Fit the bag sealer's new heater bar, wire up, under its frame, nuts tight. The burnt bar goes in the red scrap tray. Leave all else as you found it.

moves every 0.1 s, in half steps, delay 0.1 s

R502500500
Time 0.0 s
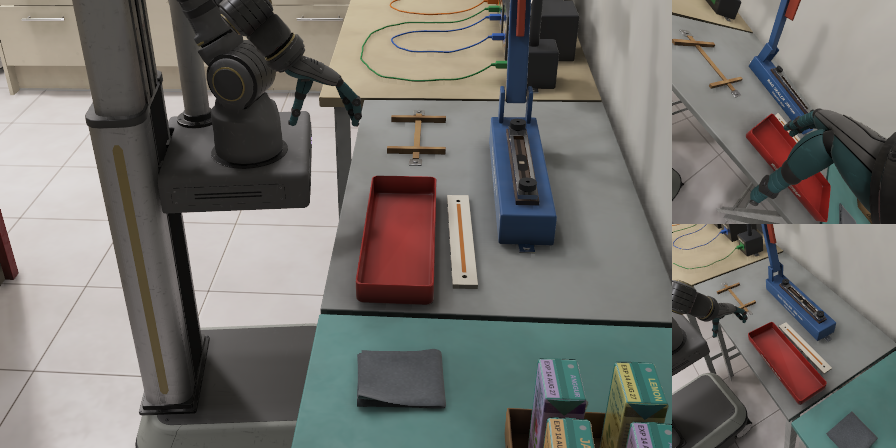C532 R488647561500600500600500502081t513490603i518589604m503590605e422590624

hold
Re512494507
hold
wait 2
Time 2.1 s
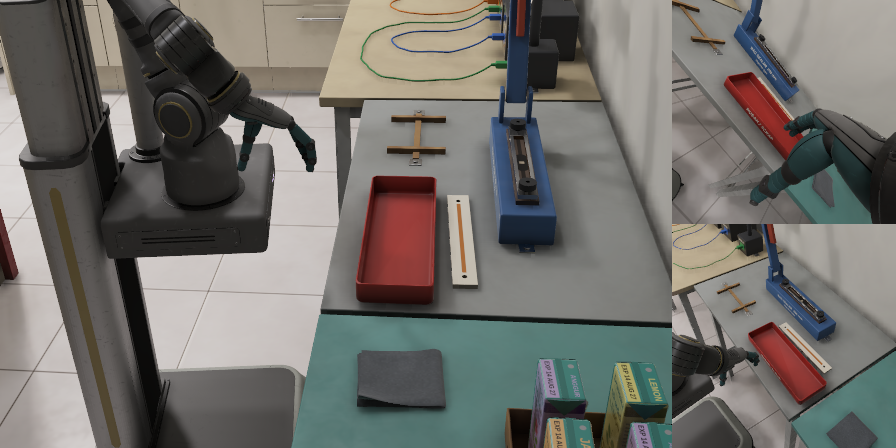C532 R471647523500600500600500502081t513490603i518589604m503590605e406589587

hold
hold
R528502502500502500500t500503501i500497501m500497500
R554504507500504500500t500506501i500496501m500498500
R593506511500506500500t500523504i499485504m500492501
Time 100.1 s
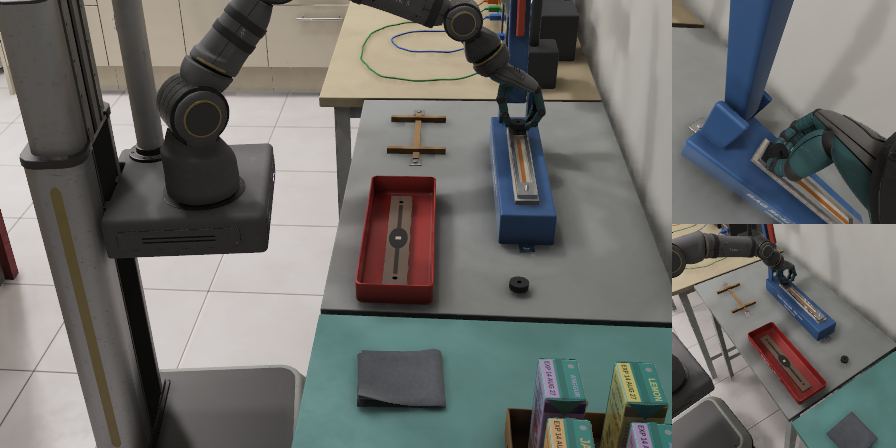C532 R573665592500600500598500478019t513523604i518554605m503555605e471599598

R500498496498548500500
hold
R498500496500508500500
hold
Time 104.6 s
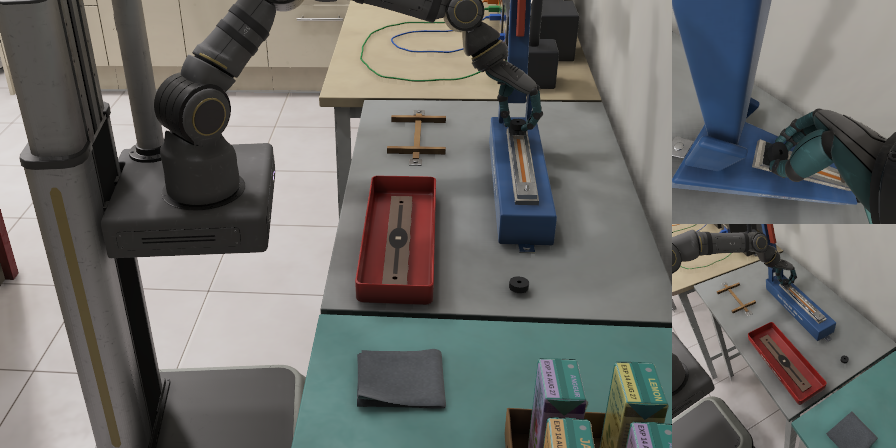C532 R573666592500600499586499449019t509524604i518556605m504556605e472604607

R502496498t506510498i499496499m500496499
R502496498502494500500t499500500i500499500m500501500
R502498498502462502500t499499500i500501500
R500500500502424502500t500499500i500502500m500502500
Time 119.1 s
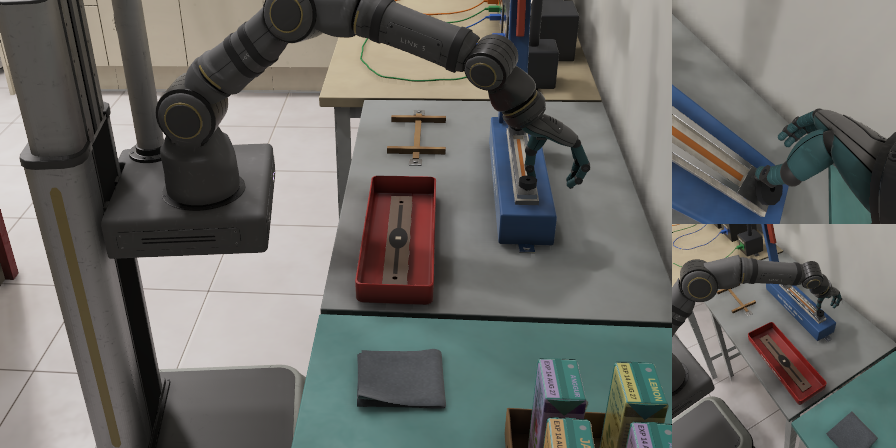C532 R577664537500600501598501481044t520510604i518566605m504566605e480606571

R478502465t490504500
R469502476t488498500
R465504492t489492501
R466502508t493489501
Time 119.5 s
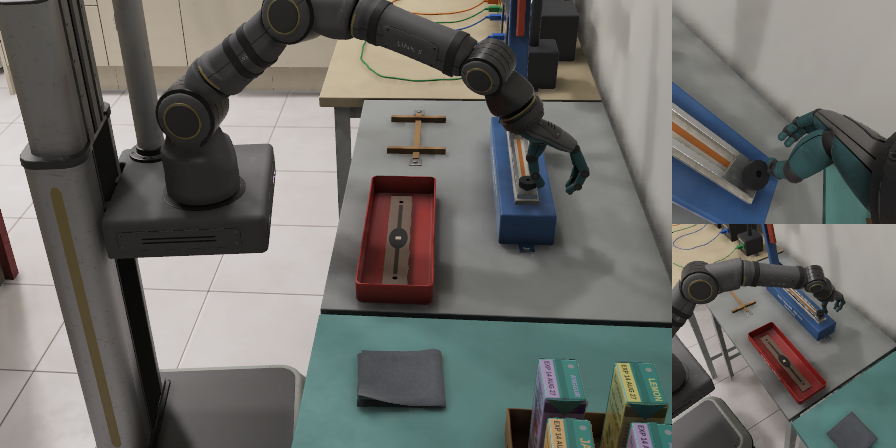C532 R575664532500600500598500480031t512523603i518566605m504566605e479606569

R473502522t497487501
R482502529t501488501
R496500532t504490501
R508500532t506494501
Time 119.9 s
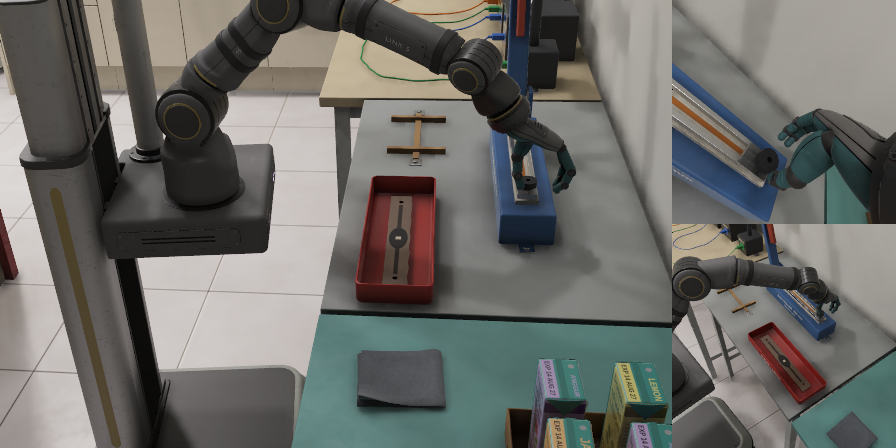C532 R570664535500600500598500481044t505510604i518566605m504566605e476602570

R519500525t506498501
R527502514t506501501
R530500502t505503501
R531500490t503506500
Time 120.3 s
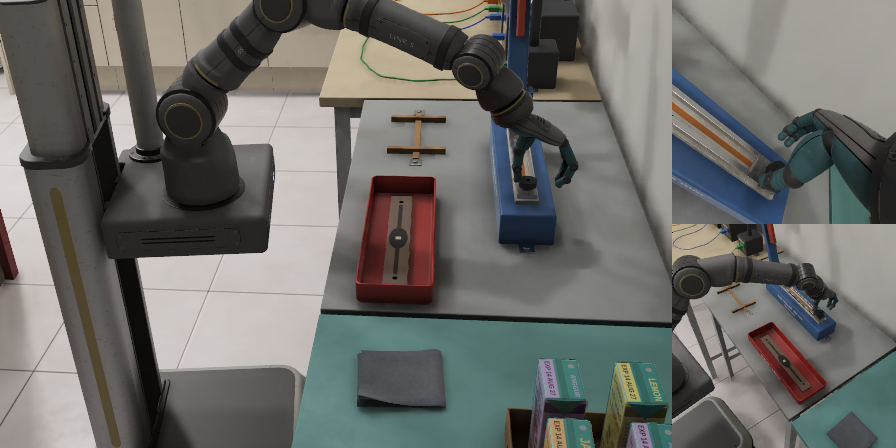C532 R573664539500600500598500481050t512504605i518566605m504566605e477602572

R525500479t502508500
R516500469t500510500
R502500464t497511500
R490500463t493510499
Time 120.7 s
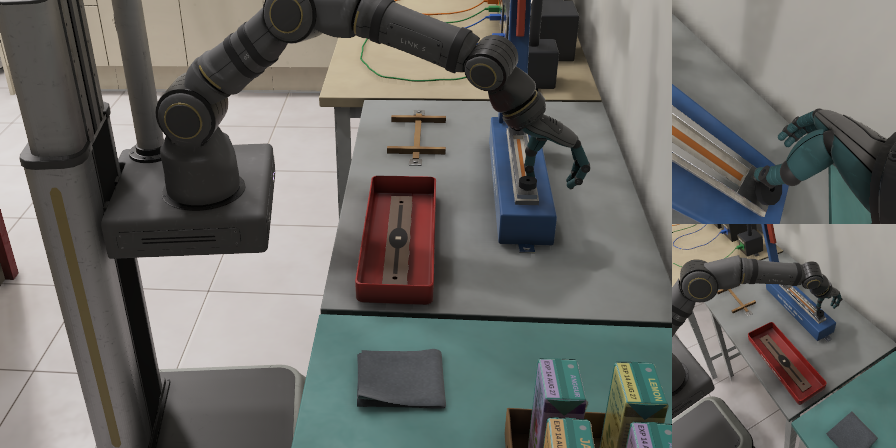C532 R577664537500600501598501481046t521508605i518566605m504566605e480606571

R478500467
R469502476t489500500
R465502490t488494501
R464504504t490489501
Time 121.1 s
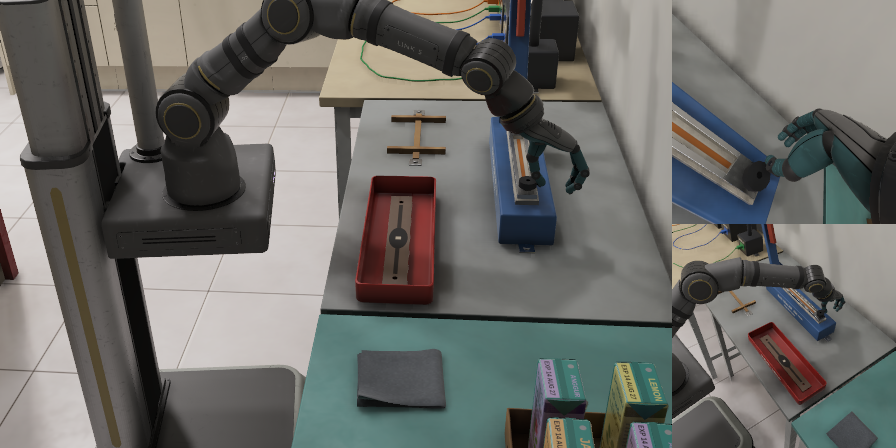C532 R575664533500600500598500480029t515525603i518566605m504566605e479606569

R471504520t493485501
R482502529t498484501
R496500534t502487501
R508500532t506491501
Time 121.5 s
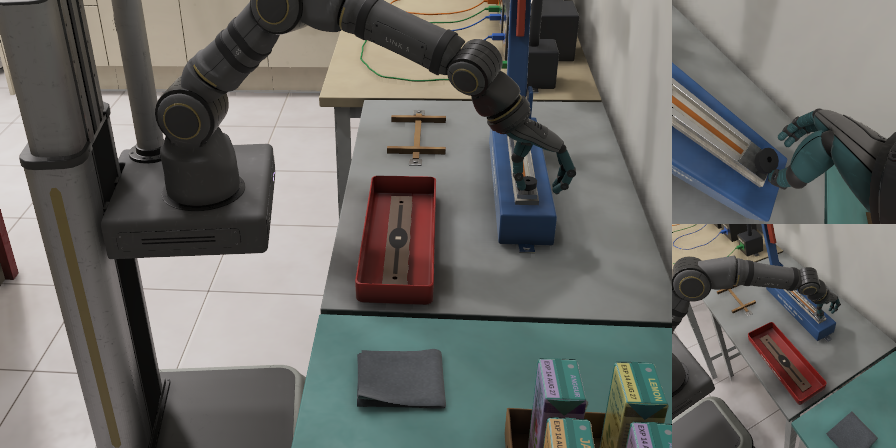C532 R571664535500600500598500481042t504512603i518566605m504566605e476602570

R519500525t507496501
R527502514t506499501
R530500502t505503501
R529500490t504505500
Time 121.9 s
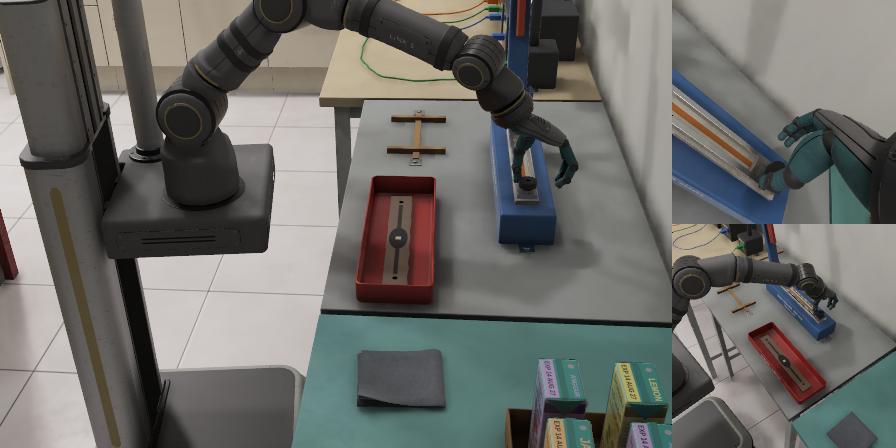C532 R573664539500600500598500481051t511503604i518566605m504566605e477602572

R525500479t503508500
R516500469t501511500
R504500464t497512500
R492500462t493511500
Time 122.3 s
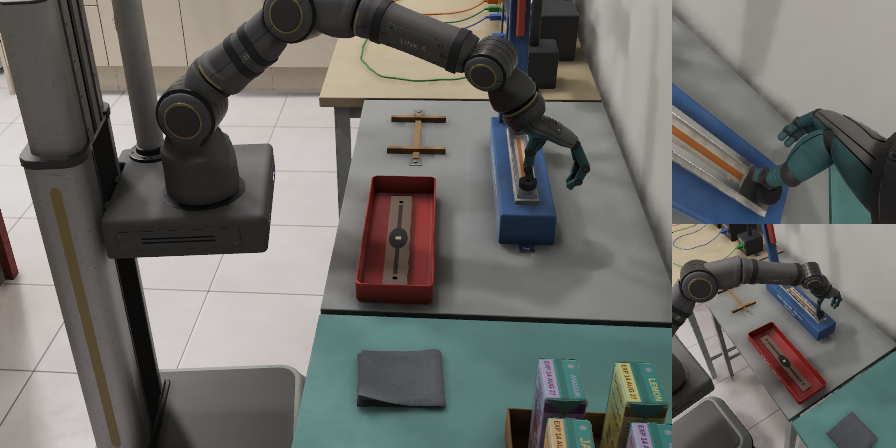C532 R577665538499600501598501481049t520505604i518566605m504566605e480606571

R478500467t492508500
R468502474t489502500
R463502488t487496500
R464504504t487489501
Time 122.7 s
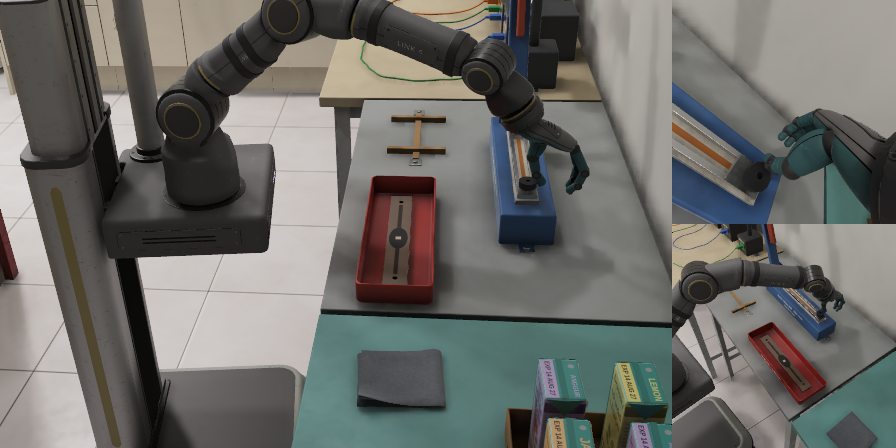C532 R575664533500600500598500480028t518526603i518566605m504566605e479606569

R471504520t490485501
R480504529t496483501
R496502534t501485501
R508500534t505489501
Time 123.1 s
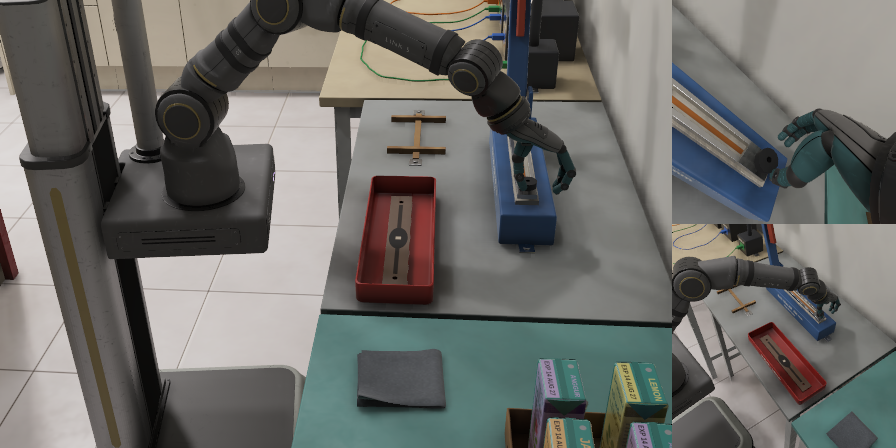C532 R570665535500600500598500481040t503513603i518566605m504566605e476602570

R519500525t507494501
R527500514t507498501
R530500500t506502501
R529500490t505505500
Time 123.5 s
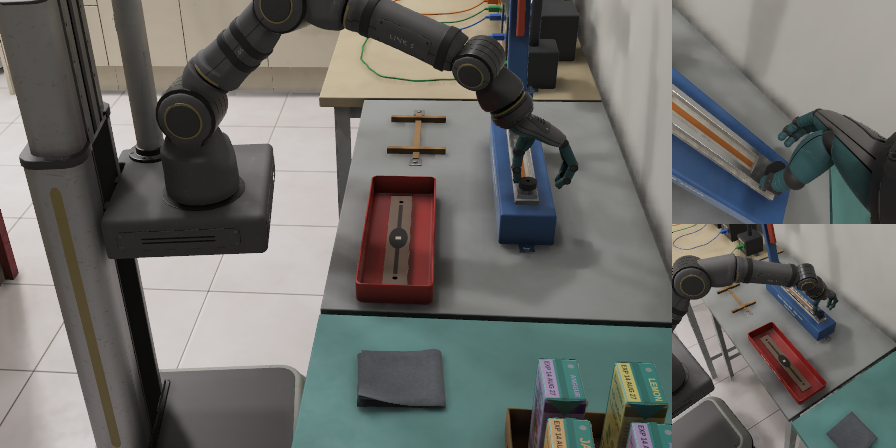C532 R573665539500600500598500481051t511503604i518566605m504566605e476602572

R525500479t503508500
R516500469t501511500
R504500464t497512500
R492500462t494512500
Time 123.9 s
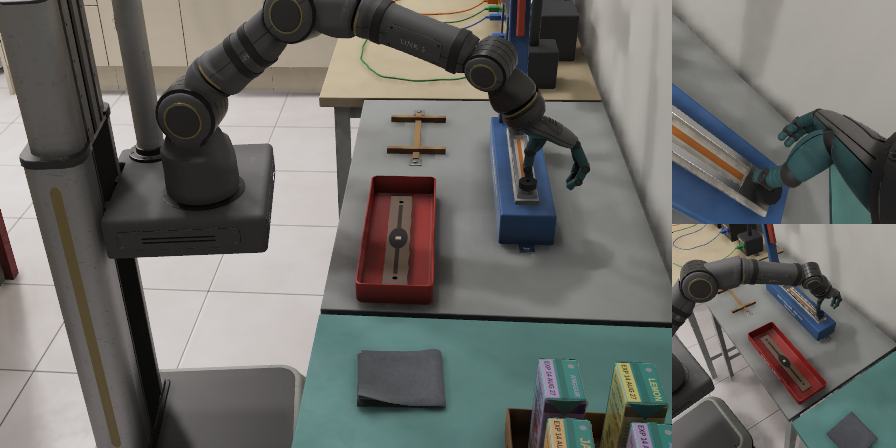C532 R577665537499600501598501481048t521505604i518566605m504566605e480606571

R480500465t489510500
R468500472t486506500
R463502486t485498500
R462504504t487491501
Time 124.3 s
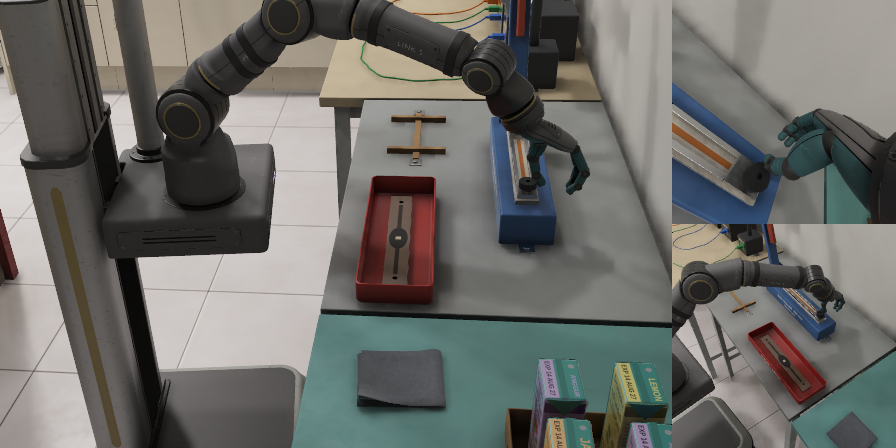C532 R575664533500600500598500480028t517525603i518566605m504566605e479606569

R463504520t491487501
R466502532t496485501
R476500527t501486501
Rt504490501
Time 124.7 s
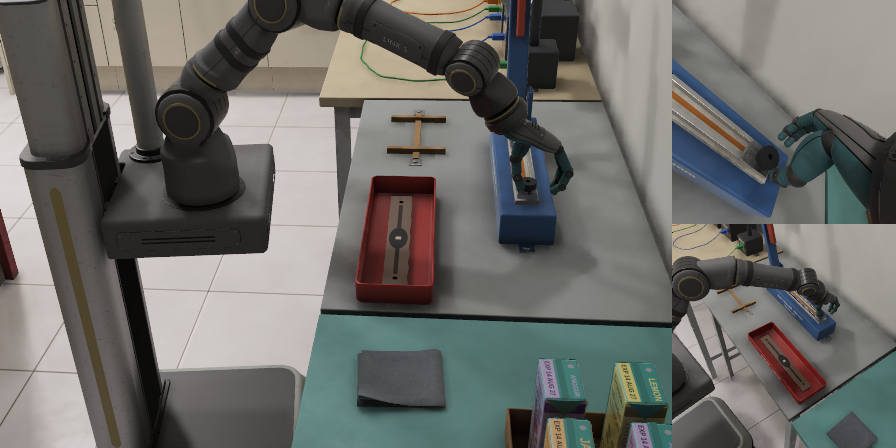C532 R569665535500600500598500481040t505514603i518566605m504566605e475601570

Rt506499501
R498502500500500500500t506503500
R500500500
hold
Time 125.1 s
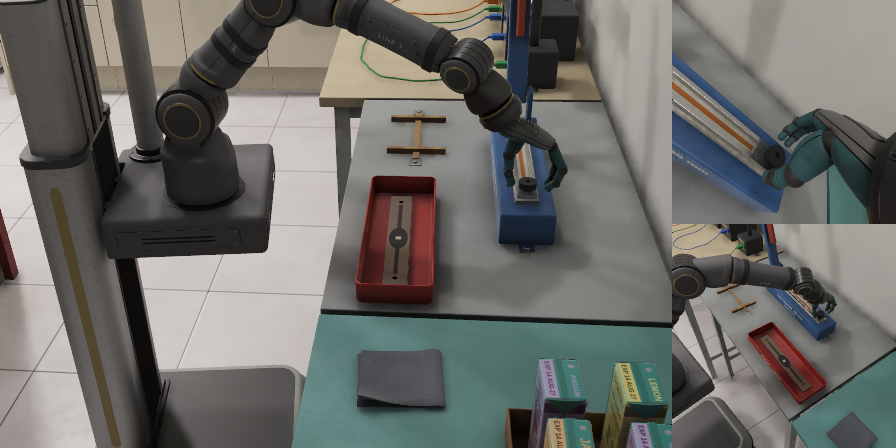C532 R568665537500600500598500481043t511510604i518566605m504566605e473599571

Rt501501500
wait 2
R514500507
R527500514
R537500516
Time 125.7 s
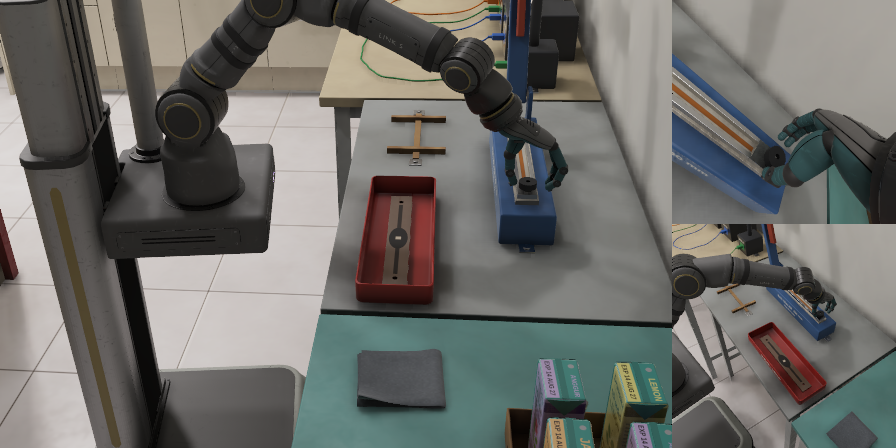C532 R568665537500600500598500481042t512512604i518566605m504566605e473599571

R537498512
R536498502
R533498490t501506500
R525500477t500508500
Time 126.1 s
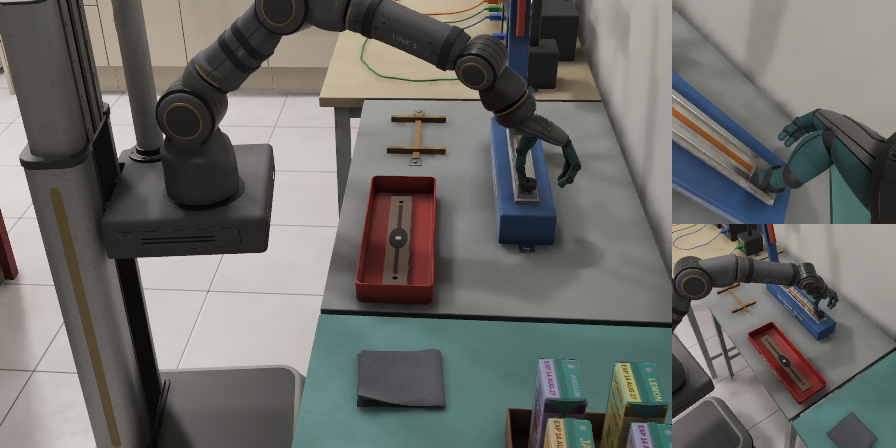C532 R574665539500600500598500481047t514507604i518566605m504566605e477603572

R514500467t498508500
R502500462t496508500
R490500463t492506500
R478500467t490502500
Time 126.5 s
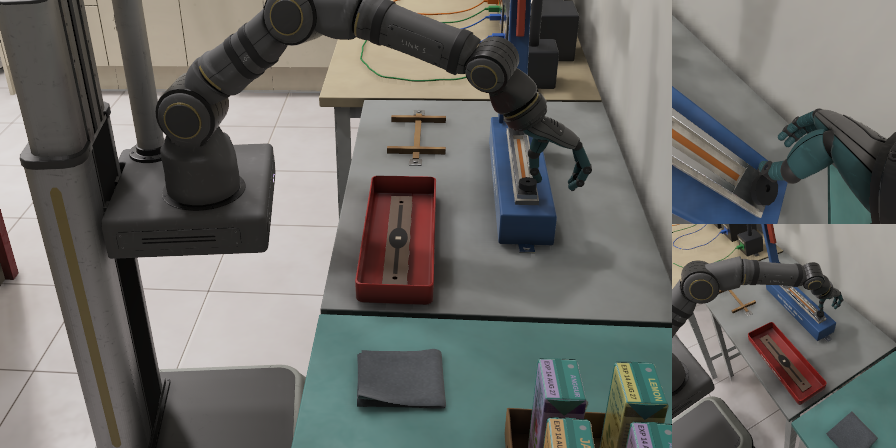C532 R577664536500600500598500480037t519517604i518566605m504566605e480606570

R469502480t490497500
R466502494t492492500
R466502508t496489500
R473500520t499488501
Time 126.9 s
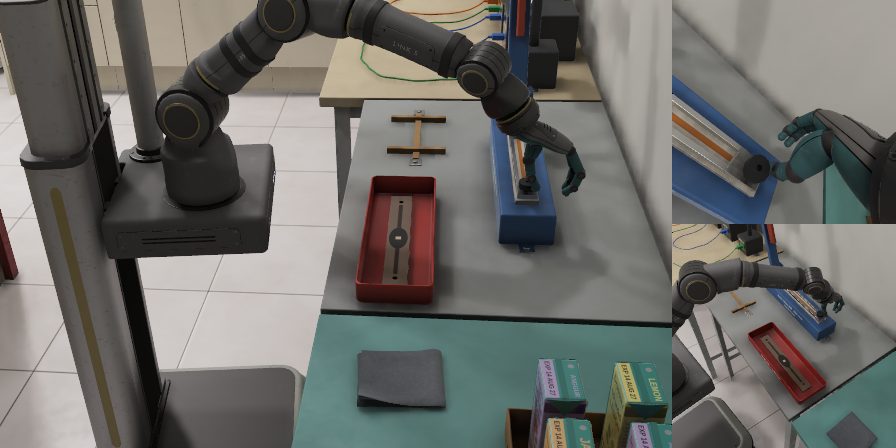C532 R573665532500600500598500481033t508521603i518566605m504566605e478604568

R484500529t502488501
R496500532t505490501
R508500532t507494501
R519500525t508498501
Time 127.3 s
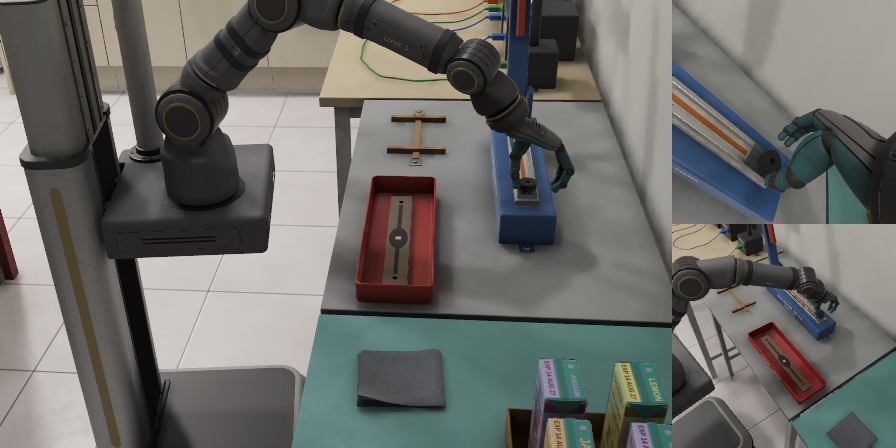C532 R571665536500600500598500481046t507507604i518566605m504566605e475601570

R527500514t506501500
R532500502t504504500
R531500490t502505500
R525500479t501507500
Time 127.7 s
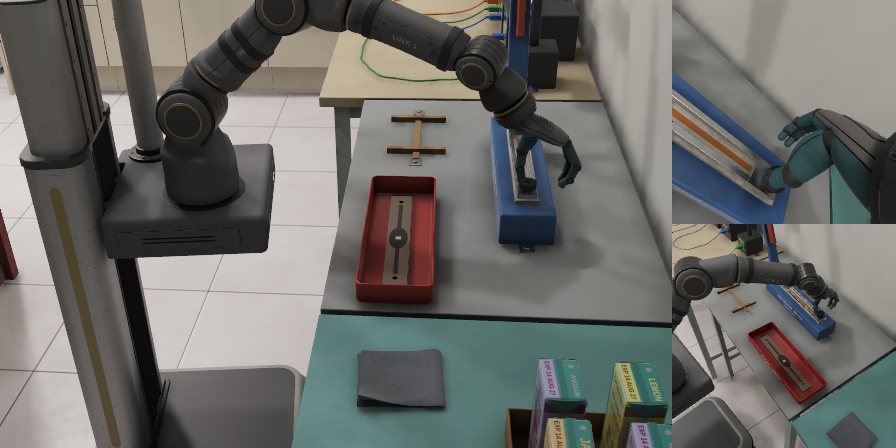C532 R574665539500600500598500481049t515505605i518566605m504566605e477603572

R516500469t499508500
R502500466t496509500
R490500465t493508500
R478500467t491506500
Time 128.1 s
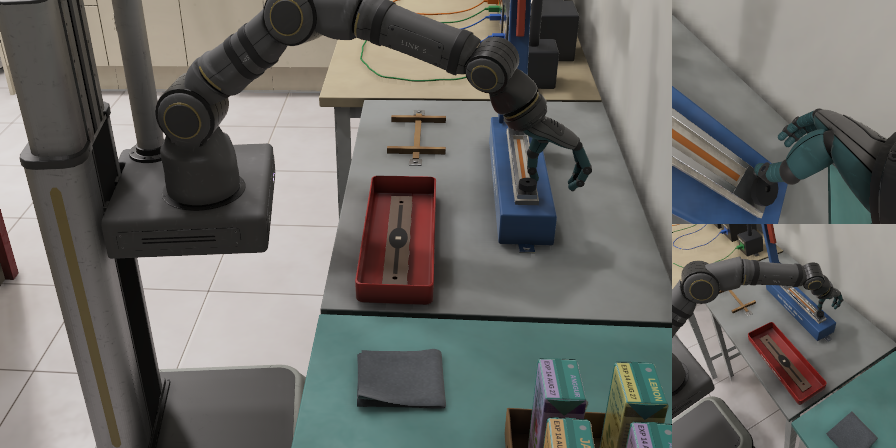C532 R577665537500600501598500480044t522510605i518566605m504566605e480606570

R468500474t489501500
R463500486t487496500
R462502498t485490501
R466502508t482484501e479476517
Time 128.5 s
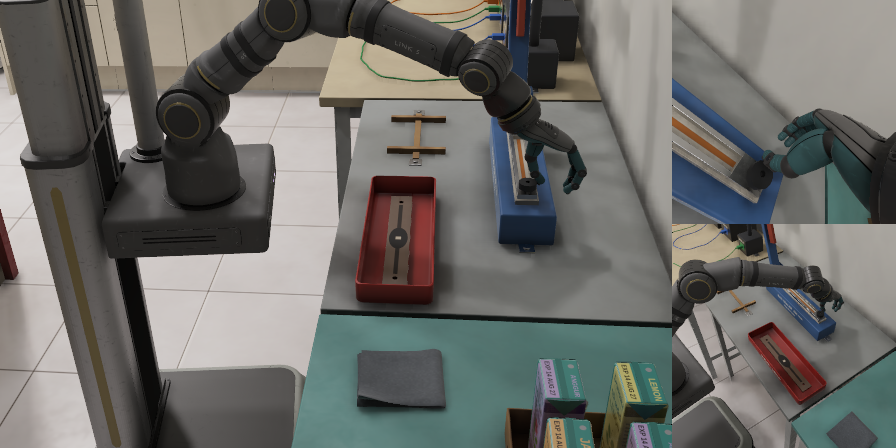C532 R574664534500600500598500480025t523529602i518566605m504566605e478604569

R473502518t480477502
R483500521t480470502
R493500520t482463502
R503498516t485457502
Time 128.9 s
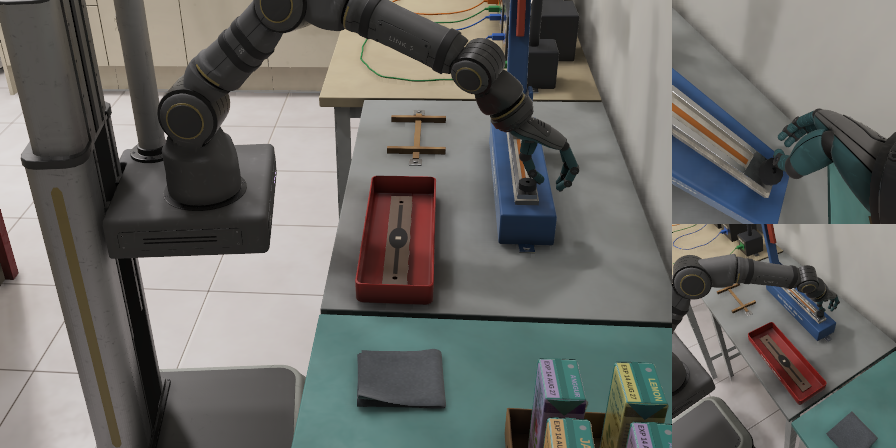C532 R573665537501600500598499481017t513536599i518566605m504566605e476602571

R511500509t489453501
R516504499t492453498
R519512487t496456496
R513514475t499461495
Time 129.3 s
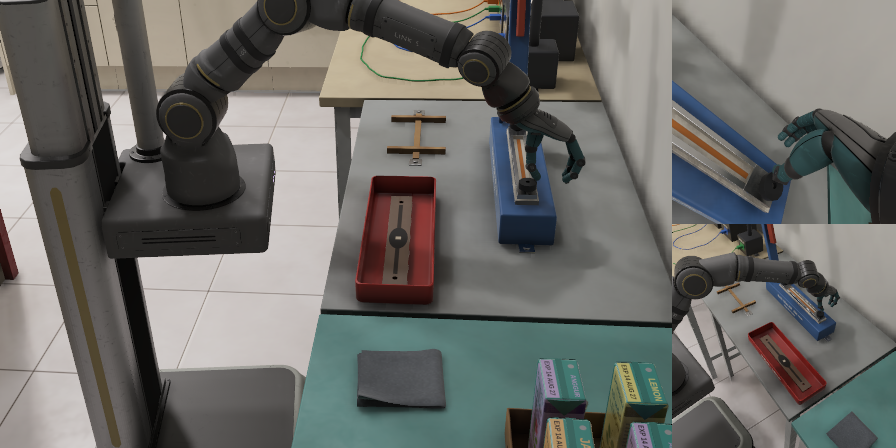C532 R576663539501600500598499481034t502520603i518566605m504566605e478603572

R502514466t502468496
R490516461t502474496
R480516461t500480496
R470518466t497484496
